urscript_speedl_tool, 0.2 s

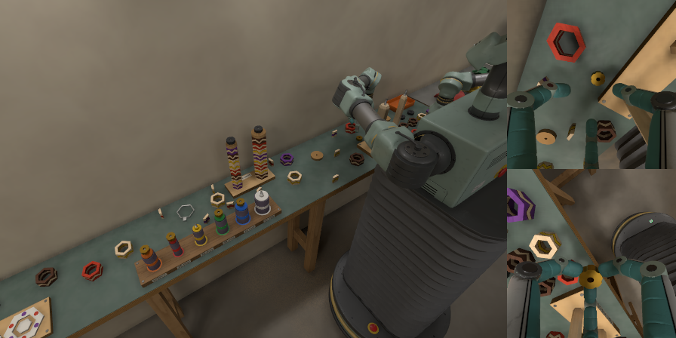R 770 857 1089, 0 100 0, -48 0 -87, 25, tips 0 -21 132, 18 9 132, -18 8 131. L 444 835 1127, 0 100 0, 100 0 6, 65, tips 0 41 143, 35 -20 142, -35 -20 142. Base. Camera 924, -5 69 72, 100 7 0

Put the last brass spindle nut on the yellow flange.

speedl(in_tool([0.000, 0.000, 0.000, 0.00, 0.00, 0.00]), a=5) # right
rq_move(237) # right
set_thumb([0.000, 0.000, 0.000]) # right
set_index([0.000, 0.000, 0.000]) # right
set_middle([0.000, 0.000, 0.000]) # right
speedl(in_tool([0.005, 0.001, 0.033, 0.00, 0.00, 0.00]), a=5) # left
rq_move(134) # left
set_thumb([0.000, 0.012, 0.007]) # left
set_index([0.009, -0.004, 0.010]) # left
set_middle([-0.008, -0.005, 0.010]) # left
set_base([0.000, 0.000, 0.00])
